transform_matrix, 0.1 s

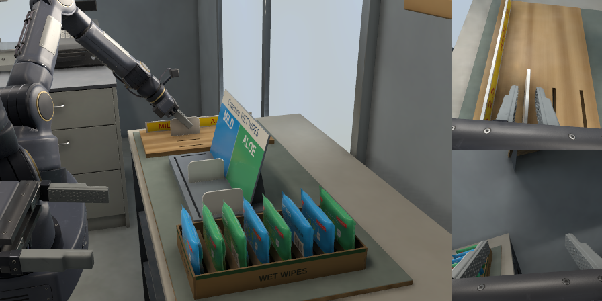R 209 -456 301, 98 -19 -7, -20 -97 -14, 110. L 499 529 66, 67 0 -75, 0 -100 0, 24. Base. Camera 234 -1009 611, 23 90 -38, 97 -25 -2
right matrix: 0.042 -0.199 0.979 0.209 -0.151 -0.970 -0.191 -0.456 0.988 -0.139 -0.071 0.301; gripper: 0.110
left matrix: 0.745 0.001 0.667 0.499 0.002 -1.000 -0.001 0.529 0.667 0.002 -0.745 0.066; gripper: 0.024
base: 0.000 0.000 0.000

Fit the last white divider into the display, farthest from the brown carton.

right matrix: 0.041 -0.200 0.979 0.209 -0.151 -0.970 -0.191 -0.457 0.988 -0.140 -0.070 0.301
left matrix: 0.744 0.001 0.668 0.503 0.002 -1.000 0.000 0.528 0.668 0.001 -0.744 0.059
